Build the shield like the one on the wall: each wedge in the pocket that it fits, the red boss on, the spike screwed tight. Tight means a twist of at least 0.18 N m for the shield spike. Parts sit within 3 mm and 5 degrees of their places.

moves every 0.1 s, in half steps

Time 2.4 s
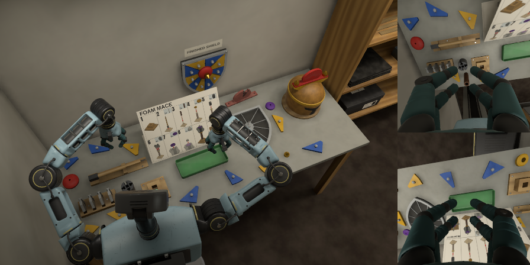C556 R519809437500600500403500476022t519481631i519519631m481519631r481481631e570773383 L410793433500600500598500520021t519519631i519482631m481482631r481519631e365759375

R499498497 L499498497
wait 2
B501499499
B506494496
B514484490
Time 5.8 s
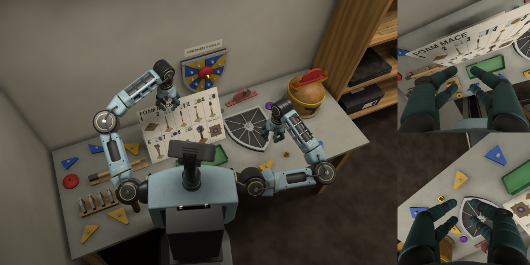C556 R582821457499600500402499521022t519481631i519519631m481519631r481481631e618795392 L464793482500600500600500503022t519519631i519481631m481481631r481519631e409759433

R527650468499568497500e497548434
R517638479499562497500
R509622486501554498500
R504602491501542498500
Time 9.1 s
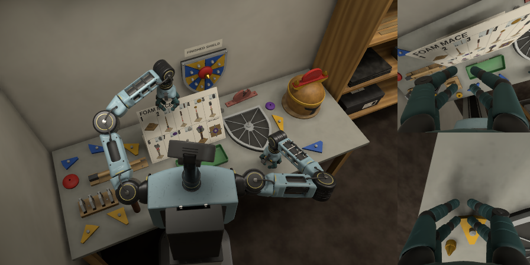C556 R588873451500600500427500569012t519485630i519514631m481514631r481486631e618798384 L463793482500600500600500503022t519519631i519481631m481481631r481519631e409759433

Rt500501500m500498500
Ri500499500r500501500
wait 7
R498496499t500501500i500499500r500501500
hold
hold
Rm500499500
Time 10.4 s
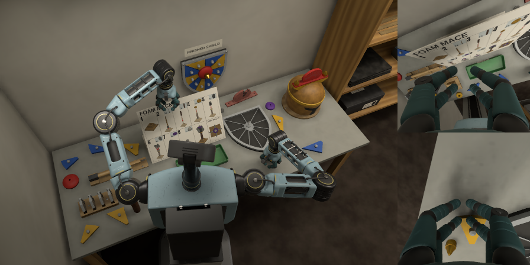C556 R588873451500600499427500569008t519487630i519511630m481512630r481489630e618798384 L464793482500600500600500503022t519519631i519481631m481481631r481519631e409759433

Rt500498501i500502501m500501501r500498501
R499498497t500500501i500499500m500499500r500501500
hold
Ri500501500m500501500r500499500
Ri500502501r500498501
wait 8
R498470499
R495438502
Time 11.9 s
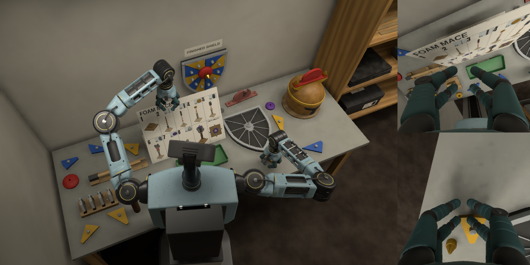C556 R588871451500600500427500569010t519487631i519513631m481513631r481487631e618799383 L464793482500600500600500503022t519519631i519481631m481481631r481519631e409759433

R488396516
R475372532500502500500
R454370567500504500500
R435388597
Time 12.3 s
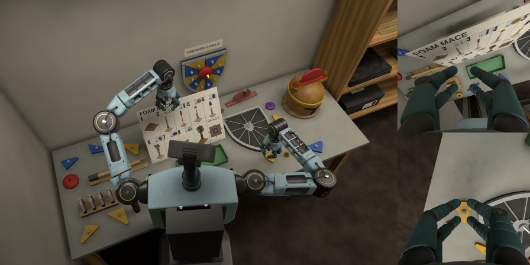C556 R584853457500600500428500570010t519487631i519513631m481513631r481487631e618797387 L464793482500600500600500503022t519519631i519481631m481481631r481519631e409759433

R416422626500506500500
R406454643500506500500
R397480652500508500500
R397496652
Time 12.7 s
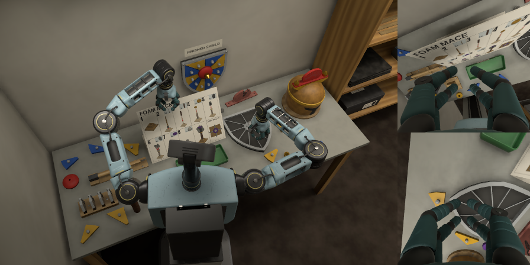C556 R570845480500600498431501572010t519487631i519513631m481513631r481487631e612786412 L464793482499600500600501503022t519519631i519481631m481481631r481519631e409759433

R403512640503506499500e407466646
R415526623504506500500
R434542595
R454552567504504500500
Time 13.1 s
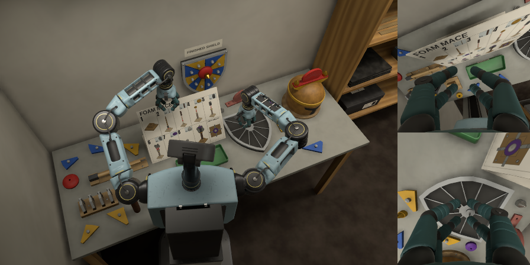C556 R557849498500600498433501574010t519487631i519513631m481513631r481487631e598783433 L463793482500600500600500503022t519519631i519481631m481481631r481519631e409759433

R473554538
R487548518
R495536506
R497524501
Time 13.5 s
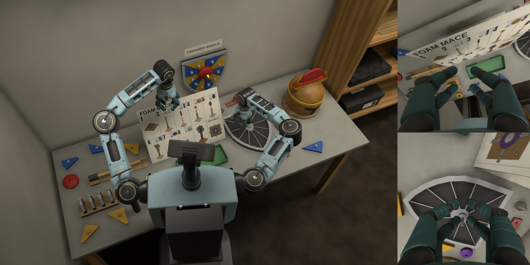C556 R554857502500600499433501575010t519487631i519513631m481513631r481487631e593785438 L463793482500600500600500503022t519519631i519481631m481481631r481519631e409759433

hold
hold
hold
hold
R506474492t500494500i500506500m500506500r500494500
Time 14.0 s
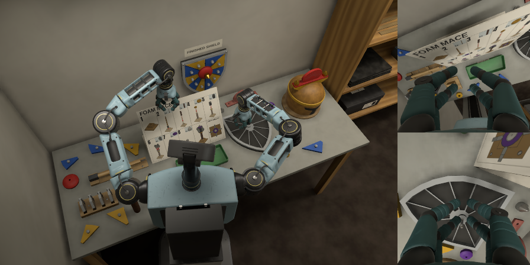C556 R554858502500600500433500575010t519487631i519513631m481513631r481487631e593786438 L463793482500600500600500503022t519519631i519481631m481481631r481519631e409759433

R518452482500498500500
R551440456500496500500
R584446428500492500500
R614464402500492500500
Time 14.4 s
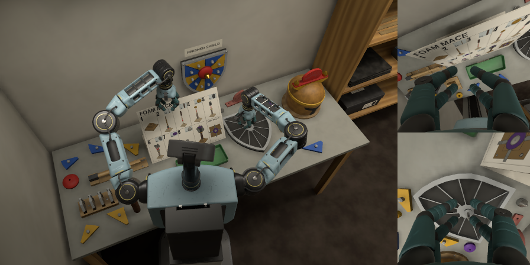C556 R559852499500600500432500574021t519482631i519519631m481519631r481481631e599784432 L463793482500600500600500503022t519519631i519481631m481481631r481519631e409759433

R630480388500490500500
R637496382498492499500
R635508383498492499500
R621526392498492499500
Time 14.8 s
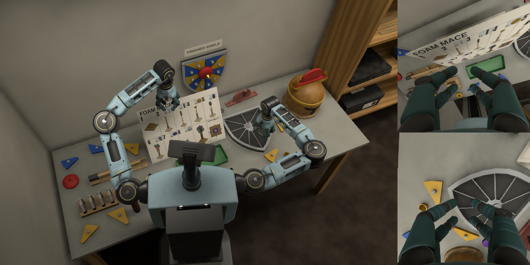C556 R582849481500600501429499570022t519481631i519519631m481519631r481481631e613788410 L464793482500600500600500503022t519519631i519481631m481481631r481519631e409759433

R603542408498492499500
R575556432
R549564455498494499500
R527558476
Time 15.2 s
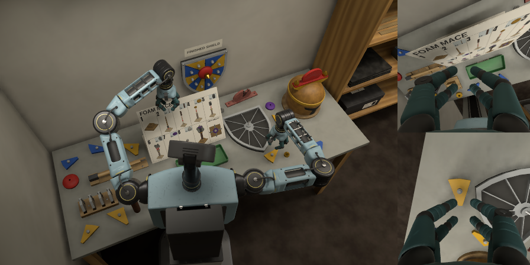C556 R596856469500600501426499567022t519481631i519519631m481519631r481481631e617793395 L464793482500600500600500503022t519519631i519481631m481481631r481519631e409759433

R511550486498498499500
R504534493
R500522496
hold
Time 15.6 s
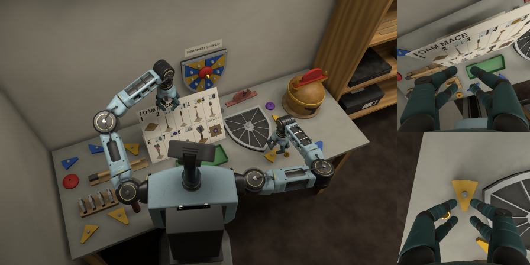C556 R598863467500600500425500567022t519481631i519519631m481519631r481481631e617794395 L464793482500600500600500503022t519519631i519481631m481481631r481519631e409759433

hold
hold
hold
R496512500
R494528499
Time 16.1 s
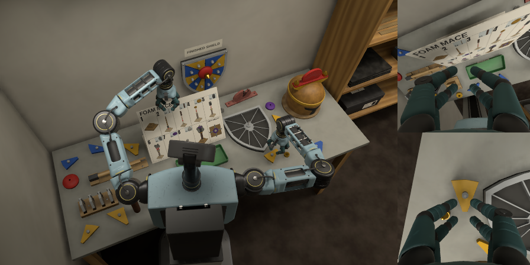C556 R598864468500600500425500567022t519481631i519519631m481519631r481481631e617794395 L464793482500600500600500503022t519519631i519481631m481481631r481519631e409759433

R492540498
R494544499
R496538498
R499528497
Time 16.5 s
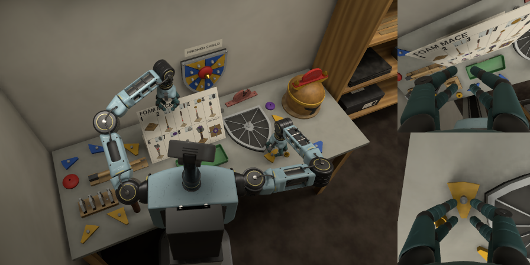C556 R597870468500600500425500567022t519481631i519519631m481519631r481481631e617794397 L464793482500600500600500503022t519519631i519481631m481481631r481519631e409759433

R499514497
hold
hold
Rt500505500i500495500m500496500r500506500
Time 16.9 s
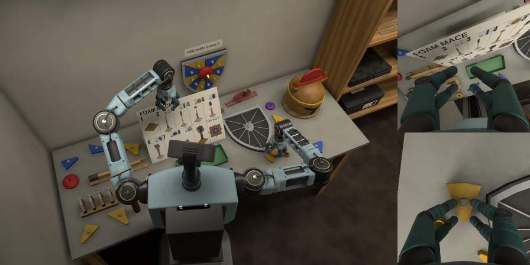C556 R597873468500600500425500567021t519481631i519519631m481519631r481481631e617794397 L463793482500600500600500503022t519519631i519481631m481481631r481519631e409759433

hold
Ri500495500m500496500
Ri500497499r500503499
Rt500501499r500502499
Rt500502499i500497499m500498499r500503499
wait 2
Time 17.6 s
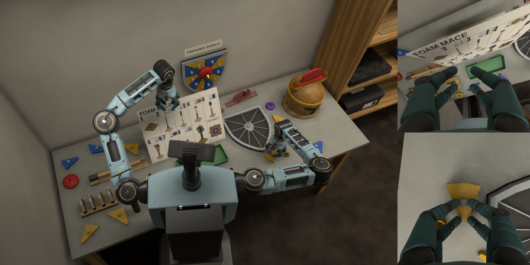C556 R597873468500600500425500567012t519486631i519514631m481514630r481489630e617794397 L464793482500600500600500503022t519519631i519481631m481481631r481519631e409759433

Rt500502500
R498498499
Ri500497499m500499500
R498498499
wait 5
R498472499
R496442500
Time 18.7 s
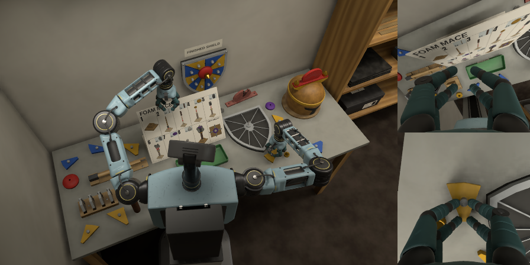C556 R597873468500600500425500567012t519486631i519514631m481513630r481489630e617794397 L464793482500600500600500503022t519519631i519481631m481481631r481519631e409759433

R487402509
R472378520500502500500
R446372543500506500500
R419386565498510499500e480460586 Le502500501
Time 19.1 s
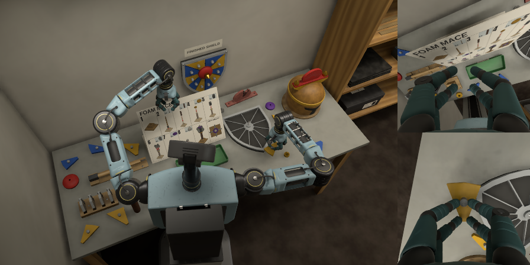C556 R594856471500600500426499567012t519486631i519514631m481513630r481489630e617793398 L464793482500600500600500503022t519519631i519481631m481481631r481519631e409759433

R394416589498512499500e464450620
R378448603498512499500e447444636
R371476609500512500500e432454640
R370498606502512501500e419464634
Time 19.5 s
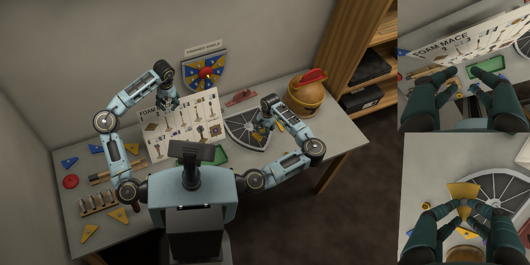C556 R579846483500600499430501571012t519486631i519514631m481513630r481489630e610785417 L463793482500600500600500503022t519519631i519481631m481481631r481519631e409759433

R382516596502510501500
R398532582502510501500
R424544561
R446554543504506502500
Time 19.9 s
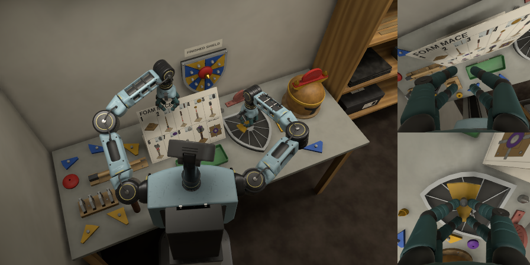C556 R560849499500600499434501576012t519486631i519514631m481513630r481489630e597783434 L463793482500600500600500503022t519519631i519481631m481481631r481519631e409759433

R469552523
R486544511
R495532502
R498522499
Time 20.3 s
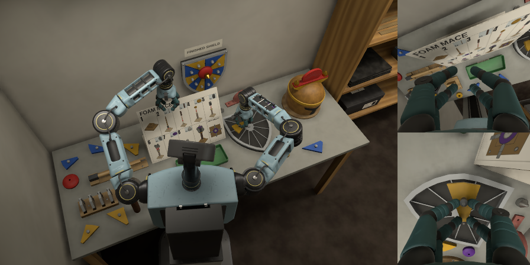C556 R556856502500600500436500577012t519486631i519514631m481513630r481489630e594786437 L463793482500600500600500503022t519519631i519481631m481481631r481519631e409759433

hold
R499504497
hold
hold
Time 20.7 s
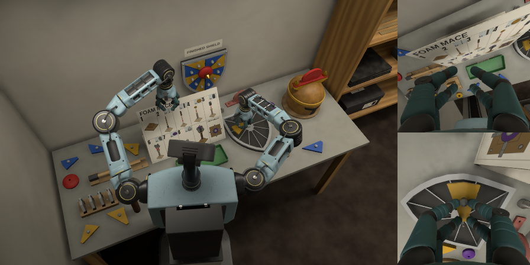C556 R556858502500600500436500577012t519486631i519514631m481513630r481489630e594786437 L463793482500600500600500503022t519519631i519481631m481481631r481519631e409759433

hold
R499514497
R499530497500502500500
R500544496
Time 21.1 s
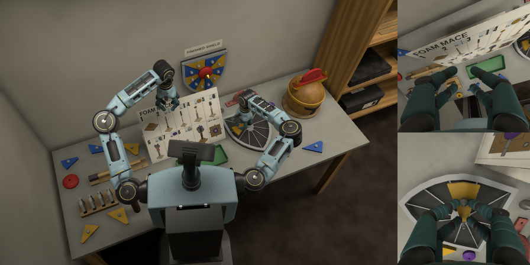C556 R556861502500600500436500577012t519486631i519514631m481513630r481489630e594787438 L463793482500600500600500503022t519519631i519481631m481481631r481519631e409759433

R502548496
R500544496t500503499r500501500
R499536497
R499528497e489506508 Le502502501
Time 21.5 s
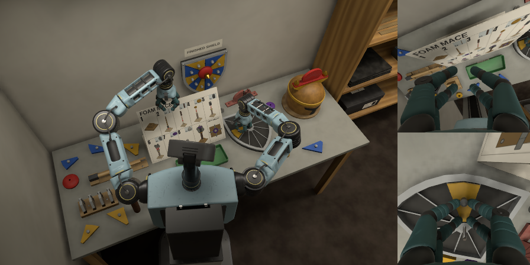C556 R556868502499600500436500577011t519487631i519514631m481513630r481490630e593790438 L463793482500600500600500503022t519519631i519481631m481481631r481519631e409759433

R499520497
R498514499
R498508499
hold
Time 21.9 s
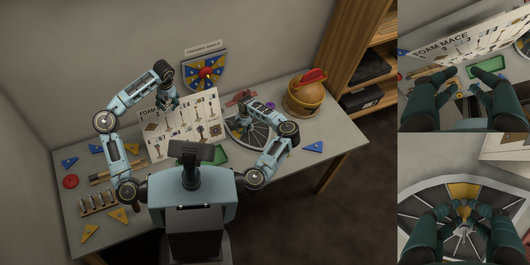C556 R556870502500600500436500577011t519487631i519514631m481513630r481490630e592790439 L463793482500600500600500503022t519519631i519481631m481481631r481519631e409759433

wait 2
Rt500501500i500499500
Rt500499500i500499500
Rt500498500i500502500m500502500r500498500
Rt500495500i500504500m500505500r500495500
Ri500505500m500504500r500495500
Rm500502500
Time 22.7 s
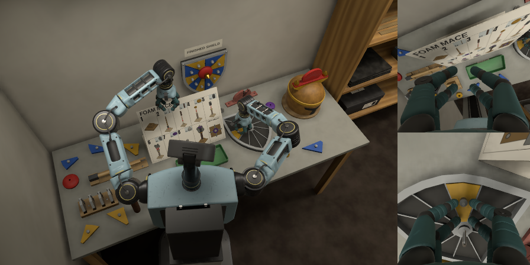C556 R556870502499600500436500577019t519483631i519518631m481516630r481486630e592790439 L463793482500600500600500503022t519519631i519481631m481481631r481519631e409759433

Rt500498500
hold
R500486496 L485500495500496500500
R500462496t500499500 L458500491500486500500
R508430484501504498500i500499500m500501500r500497500 L418500485500470500500
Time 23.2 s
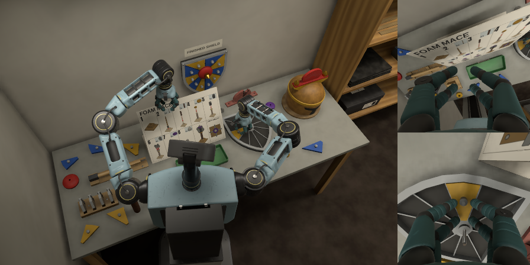C556 R556870502499600500436500577021t519482631i519519631m481516630r481485630e593790438 L463793482500600500600500504022t519519631i519481631m481481631r481519631e407759432

R522402464501508498500 L379500479500452500500
R543394434500512500500i500499500m500502501r500497501 L348502475500434500500
R563402406500516500500i500501500m500502501 L332506471500424500500
R582424382498520499500i500501500 L323510470500418500500
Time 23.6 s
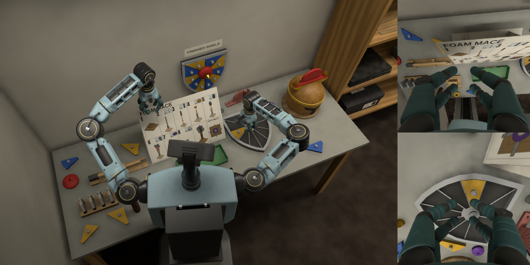C556 R560856496500600501440499580021t519481631i519518631m481518630r481482631e602785429 L444793479500600500596500529022t519519631i519481631m481481631r481519631e392761424

R593444369498522499500r500499500 L321514470499416502500e405530420
R597462360498522499500 L319518470499414502500e415532419
R598476359497522501500 L319522470499414502500e426536419
R598486359497522501500 L319526470499414502500e435542424
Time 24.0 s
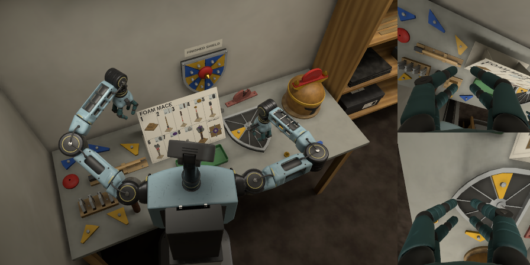C556 R577846474500600502450499587022t519481631i519519631m481518631r481481631e615789407 L413796474500600500569500573022t519519631i519481631m481481631r481519631e378767411

R595494360496522500500 L321532470499414502500e445546431
R591498369496520498500 L321540470499414502500e454544435
R580500381496518498500 L322546473499414502500
R569500400496514498500e485552388 L324554472499414502500
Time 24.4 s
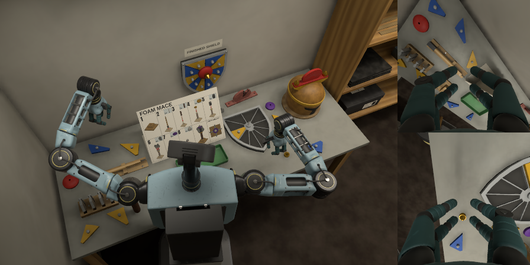C556 R590845456499600501459499591022t519481631i519519631m481518631r481481631e618798382 L389801470501600500534500594022t519519631i519481631m481481631r481519631e369774400

R556500416498512499500 L329562472499414502500
R545500435498510499500 L333574472499414502500
R533502450 L337586474499414502500
R525500463498504499500 L348600475499414502500
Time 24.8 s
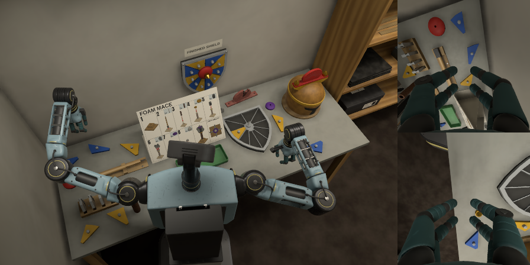C556 R599845443500600501465499594022t519481631i519519631m481518631r481481631e615804369 L360812465502600500483501599022t519519631i519481631m481481631r481519631e366781393

R517500475 L358614477498414504500
R511500486498502499500 L373628478500414504500
R506500492 L389642481500416504500
L412646484500418504500
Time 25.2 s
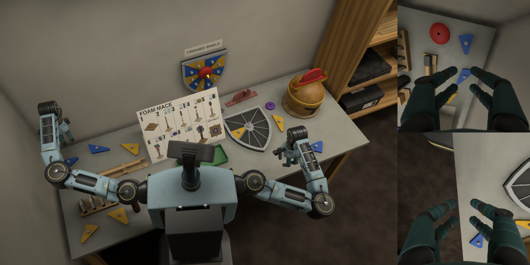C556 R602845440500600500466500594022t519481631i519519631m481518631r481481631e614805366 L339832462502600499441502581022t519519631i519481631m481481631r481519631e365786391

L435644488501426503500
L458628491501438503500
L474612494501452503500
L487588496501464503500
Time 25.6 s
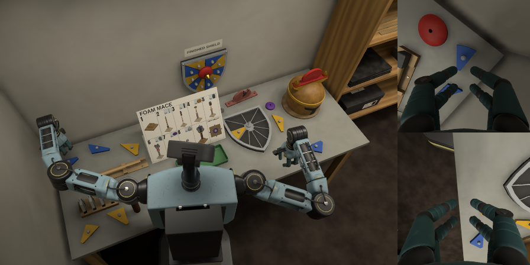C556 R602845440500600500467500594022t519481631i519519631m481518631r481481631e614805366 L330853460501600499416501554022t519519631i519481631m481481631r481519631e365790393

Re501500498 L495568497501478503500e503506512
L498548499502486501500
L500532500
L501520498502496501500
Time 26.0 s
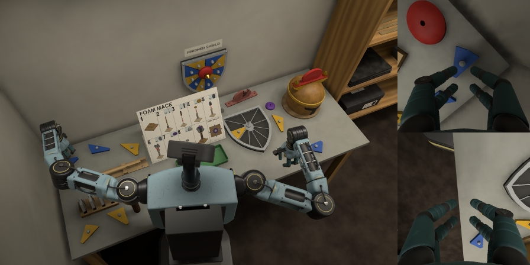C556 R602845440500600500467500594022t519481631i519519631m481518631r481481631e614805366 L330862460501600500411501545022t519519631i519481631m481481631r481519631e365791395

L499510497
hold
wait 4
R503500499 L503498499
hold
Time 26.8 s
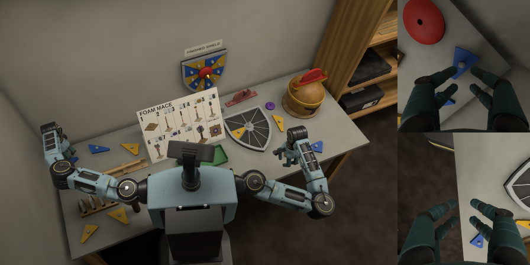C556 R602845440500600500467500594022t519481631i519519631m481518631r481481631e614805366 L330864460500600500411500545022t519519631i519481631m481481631r481519631e365791395

L504498500
L503498499
hold
R501500498
L501498498
hold
L503506499
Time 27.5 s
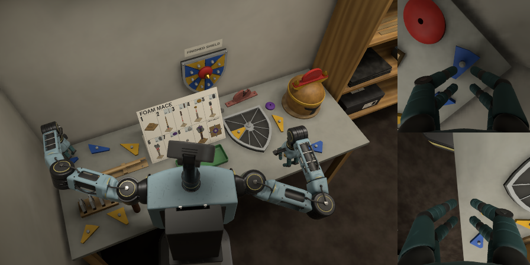C556 R602846440500600500467500594022t519481631i519519631m481518631r481481631e614805366 L330864460500600500411500545022t519519631i519481631m481481631r481519631e365791395

L505520498
L508534497
R501500498 L505542498
L505542498
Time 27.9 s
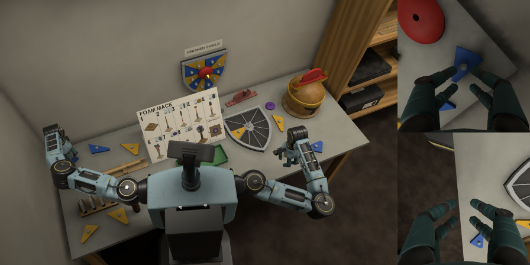C556 R602846440500600500467500594022t519481631i519519631m481518631r481481631e614805366 L331869460500600500411500545022t519519631i519481631m481481631r481519631e365792395

L503532499
L501522498
hold
hold
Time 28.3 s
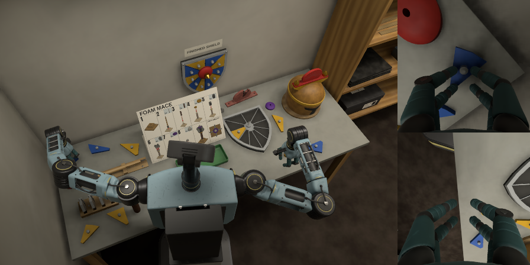C556 R602846440500600500467500594022t519481631i519519631m481518631r481481631e614805366 L331873460500600500411500545022t519519631i519481631m481481631r481519631e366793397

hold
Lt500495500i500504500m500504500r500496500
hold
Lt500495500i500504500m500504500r500496500
Lt500499500i500501500m500501500r500499500
Lt500499500i500502500m500502500r500498500
Lt500498499
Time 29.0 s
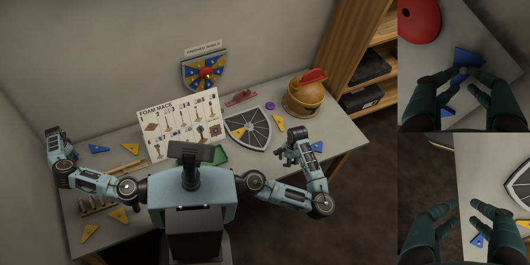C556 R602846440500600500467500594022t519481631i519519631m481518631r481481631e614805366 L331873460500600500411500545014t519514631i519485631m481485631r481515631e366793397

hold
Li500502499
Lt500499500m500501500r500499500
Li500503499
